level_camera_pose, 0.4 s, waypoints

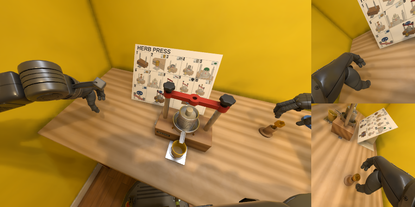R 531 364 238, 0 100 0, -81 0 59, 52, tips 15 14 124, 23 80 125, 6 81 125, -10 40 66, -21 39 59. L -234 345 297, -1 100 0, 8 0 -100, 52, tips 15 -13 125, 24 -80 126, 7 -80 125, -10 -40 66, -22 -40 60. Base. Head -5 45. Camera 489, 0 76 65, 100 0 0
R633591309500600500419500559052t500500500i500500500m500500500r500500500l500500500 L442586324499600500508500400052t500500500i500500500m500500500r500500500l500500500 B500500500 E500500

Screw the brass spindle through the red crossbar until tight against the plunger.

R632599310500600500419500559037t500508500i500492500m500490500 Ll500500499 E499500
